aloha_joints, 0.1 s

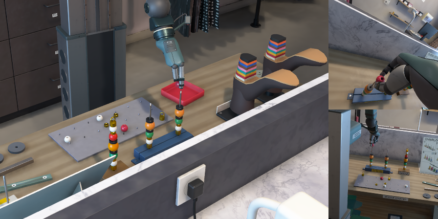R joints 5 60 105 -22 19, 624 -26 218, 6 19 -98, 94 -34 -1, 9, tips 16 31 124, 16 65 125, 6 45 62. Torso joints 936. Base. Camera 1838 -828 1048, -72 44 -54, 50 86 4
[0.092, 1.039, 1.833, -0.393, 0.324, 0.09, 0.016, 0.031, 0.124, 0.016, 0.065, 0.125, 0.006, 0.045, 0.062, 0.936, 0.000, 0.000, 0.000]

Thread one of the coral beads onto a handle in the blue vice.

[0.088, 1.048, 1.817, -0.398, 0.325, 0.00, 0.017, 0.042, 0.121, 0.017, 0.054, 0.122, 0.006, 0.045, 0.062, 0.936, 0.000, 0.000, 0.000]
